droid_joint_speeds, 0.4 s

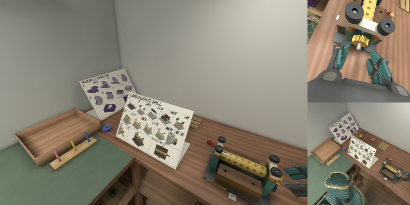R joints 84 68 100 116 111 66 -46, 664 -229 108, 7 57 -82, 100 -2 8, 58. Torso joints 601. Base. Camera 126 48 604, 74 48 -47, 55 -84 0

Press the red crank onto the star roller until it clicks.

[0.19, -0.20, 0.12, -0.17, 0.10, 0.22, 0.14, 0.54, 0.001, 0.000, 0.000, 0.000]
